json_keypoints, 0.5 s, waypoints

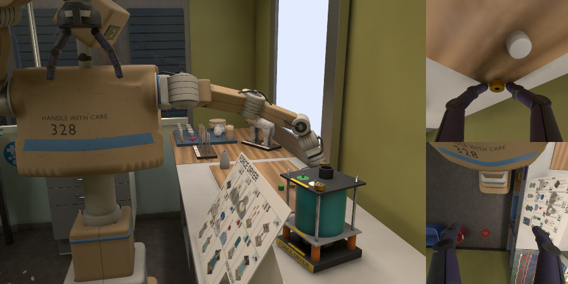R 281 46 524, 0 0 -100, 0 100 0, 126, tips 0 -74 146, 0 74 147. L 8 825 25, 33 34 -88, -71 70 0, 32, tips 0 24 146, 0 -24 147. Base. Camera 1141 190 576, -95 16 -26, 17 99 -2
{"right": {"points": [281.0, 46.0, 644.0, 281.3, -27.4, 524.2, 281.2, 118.7, 523.8], "thumb": [0.0, -74.4, 146.1], "index": [0.0, 73.6, 146.7]}, "left": {"points": [-31.0, 785.1, 130.8, -10.0, 843.5, 24.9, 27.0, 807.2, 24.9], "thumb": [0.0, 24.1, 146.2], "index": [0.0, -24.2, 146.7]}, "base": [0.0, 0.0, 0.000]}

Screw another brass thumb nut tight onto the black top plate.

{"right": {"points": [281.3, 45.9, 644.1, 281.2, -27.2, 524.2, 281.2, 118.9, 524.0]}, "left": {"points": [-31.0, 785.1, 130.8, -0.7, 834.3, 24.8, 17.6, 816.3, 24.8], "thumb": [0.0, 8.8, 142.8], "index": [0.0, -4.8, 141.1]}, "base": [0.7, 0.2, 0.000]}
